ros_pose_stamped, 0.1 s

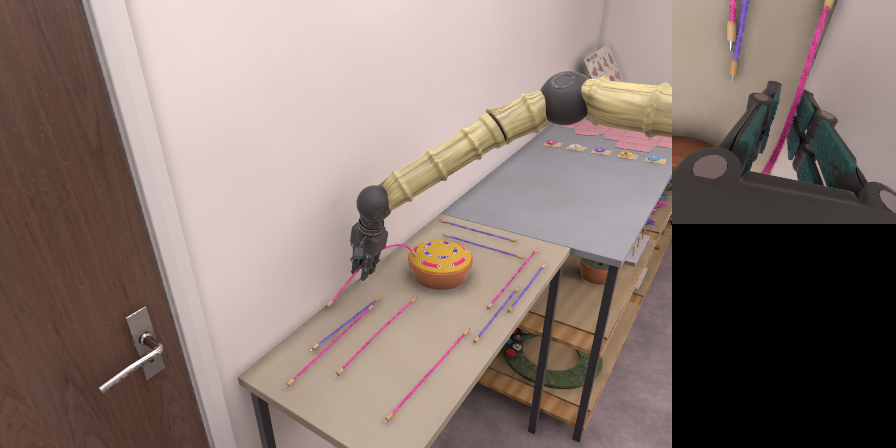R 970 -60 84, 28 -12 -95, 96 -4 28, 19. Base. Camera 282 865 847, 56 -68 -48, -79 -61 -8
pose: {position: {x: 0.9699, y: -0.0601, z: 0.0839}, orientation: {x: 0.720, y: 0.678, z: 0.061, w: 0.139}}
gripper: {position: 0.0189}
base: {forward: 0.0000, left: 0.0000, turn_left: 0.000}

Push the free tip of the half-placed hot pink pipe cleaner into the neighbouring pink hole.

pose: {position: {x: 0.9673, y: -0.0367, z: 0.0696}, orientation: {x: 0.711, y: 0.692, z: 0.031, w: 0.120}}
base: {forward: 0.0000, left: 0.0000, turn_left: -0.001}
